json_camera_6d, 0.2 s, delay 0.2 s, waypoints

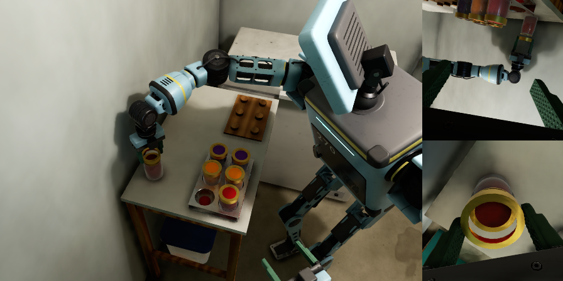R -221 52 1207, -2 66 75, 80 -44 41, 70. L 192 308 882, -44 -52 73, -89 33 -31, 100. Base. Camera 1054, 1 -67 -74
{"right": {"position": [-0.221, 0.052, 1.207], "rotation": [-0.600, -0.606, 0.522, 0.800, -0.440, 0.408], "gripper": 0.070}, "left": {"position": [0.192, 0.308, 0.882], "rotation": [0.078, 0.788, 0.610, -0.893, 0.327, -0.308], "gripper": 0.100}, "base": [0.000, 0.000, 0.000]}

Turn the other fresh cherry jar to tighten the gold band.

{"right": {"position": [-0.221, 0.055, 1.210], "rotation": [-0.596, -0.608, 0.525, 0.803, -0.439, 0.403], "gripper": 0.058}, "left": {"position": [0.192, 0.309, 0.882], "rotation": [0.078, 0.788, 0.610, -0.893, 0.327, -0.308], "gripper": 0.100}, "base": [0.000, 0.000, 0.000]}
